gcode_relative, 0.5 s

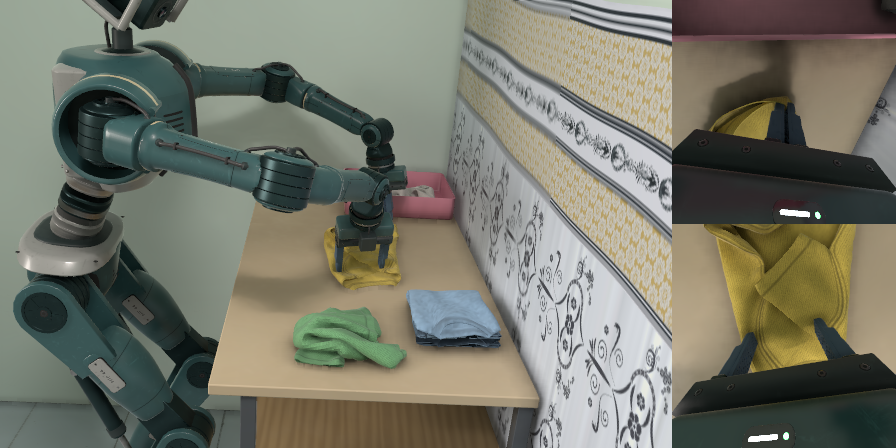R 505 -27 21, 1 35 -94, 99 12 6, 80. L 593 225 33, 19 -4 -98, 94 -28 20, 2. Base. Camera 336 -1390 646, 8 93 -37, 100 -6 6

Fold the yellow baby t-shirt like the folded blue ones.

T1 G91 G1 X0.0 Y0.0 Z0.0 A0.0 B0.0 C0.0 S80.3
T2 G91 G1 X6.3 Y2.7 Z-2.4 A-0.3 B1.4 C2.8 S20.4
